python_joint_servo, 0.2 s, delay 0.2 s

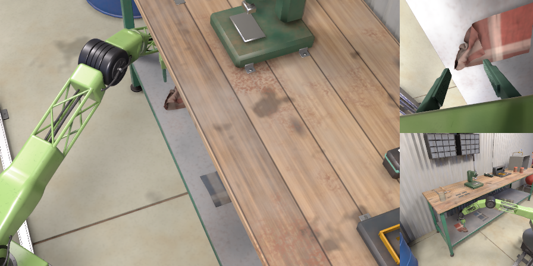R joints -2 70 54 0 56 -45, 1130 46 360, 0 0 -100, 73 -68 0, 71. Torso joints 248. Base. Camera -213 -907 2168, 51 32 -80, 53 -85 0
arm.servo_j([-0.042, 1.220, 0.946, 0.005, 0.977, -0.783])
arm.gripper.move(0.071)
torso.move(0.248)
base.move(0.000, 0.000, 0.000)

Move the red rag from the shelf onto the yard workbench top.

arm.servo_j([-0.043, 1.237, 0.918, 0.005, 0.987, -0.730])
arm.gripper.move(0.063)
